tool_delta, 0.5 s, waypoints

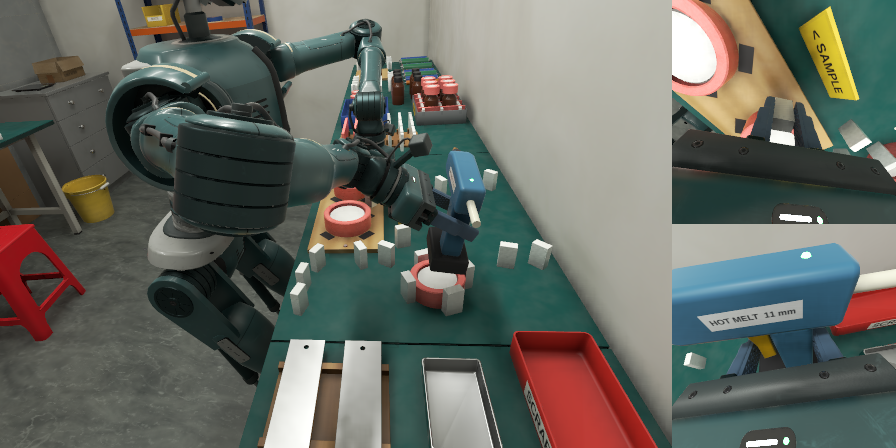R 176 336 527, 86 50 -9, -11 0 -99, 58. L 54 445 858, 0 100 -1, 64 -1 -77, 25. Base. Camera 513, -4 52 85, 100 8 0

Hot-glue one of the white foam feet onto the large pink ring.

R501500499500500500498 L500500525500500500499 B500500500
